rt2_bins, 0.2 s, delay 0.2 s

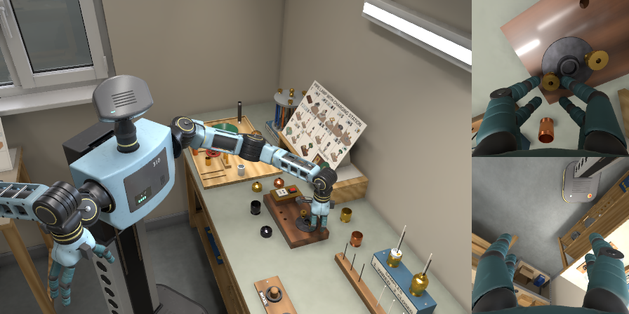R 271 -389 424, 0 0 -100, 0 100 0, 112, tips 19 -66 131, 19 66 131, -19 66 131, -19 -66 131. L 579 373 72, 0 0 -100, -38 92 0, 29, tips 19 23 131, 19 -23 131, -19 -22 131, -19 22 131. Base. Camera 854 -699 1175, -41 69 -59, 86 51 0

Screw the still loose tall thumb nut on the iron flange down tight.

0 128 128 128 128 128 128 0 128 128 128 128 128 128 128 128 128 128 128 128 127 129 128 128 128 148 188 128 128 128 128 128 128 128 128 128 128 128 128 128 128 128
